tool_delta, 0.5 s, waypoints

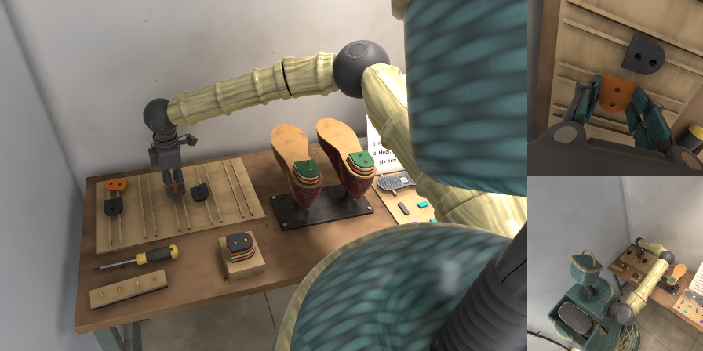R -230 768 799, 1 100 1, 34 1 -94, 50. Base. Camera 822, 2 67 74, 100 -3 0

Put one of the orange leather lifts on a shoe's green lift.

R621567375499499449494 B500500500
